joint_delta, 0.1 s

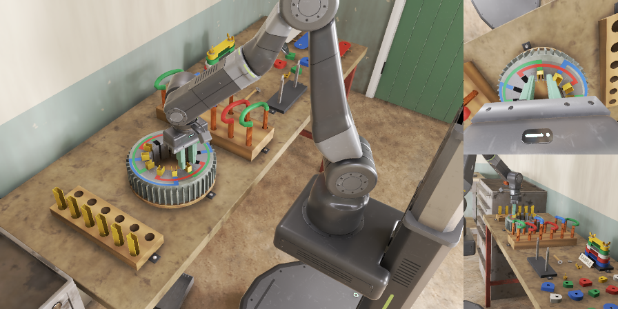R joints -28 29 102 0 49 -137, 448 133 114, -1 0 -100, 26 97 -1, 24. Torso joints 431. Base. Camera -65 776 891, 37 -64 -67, -84 -54 5

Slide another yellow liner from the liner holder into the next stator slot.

R481484485500531509500 B500500500
